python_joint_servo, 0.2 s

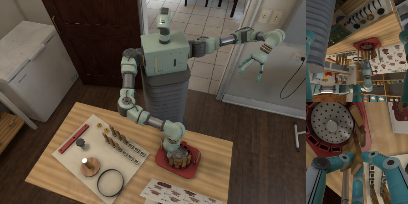R joints 92 15 -98 73 -124 106 -73, 585 -89 166, 3 -11 -99, 12 -99 11, 11, tips 0 -13 146, 13 8 147, -10 8 147. L joints 111 107 -78 109 -99 129 22, 257 467 362, 22 -54 -82, 65 71 -29, 142, tips 0 82 147, 71 -41 147, -71 -41 147. Torso joints 491. Base. Camera 1009 -220 1279, -58 7 -81, 18 98 -4
right.servo_j([1.604, 0.262, -1.714, 1.270, -2.169, 1.851, -1.267])
right.gripper.move(0.011)
right.move_thumb(0.000, -0.013, 0.146)
right.move_index(0.013, 0.008, 0.147)
right.move_middle(-0.010, 0.008, 0.147)
left.servo_j([1.934, 1.860, -1.353, 1.904, -1.727, 2.258, 0.386])
left.gripper.move(0.142)
left.move_thumb(0.000, 0.082, 0.147)
left.move_index(0.071, -0.041, 0.147)
left.move_middle(-0.071, -0.041, 0.147)
torso.move(0.491)
base.move(0.000, 0.000, 0.000)

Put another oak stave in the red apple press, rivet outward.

right.servo_j([1.596, 0.276, -1.719, 1.279, -2.174, 1.842, -1.263])
right.gripper.move(0.000)
right.move_thumb(0.000, 0.001, 0.138)
right.move_index(-0.007, -0.004, 0.134)
right.move_middle(0.009, -0.005, 0.134)
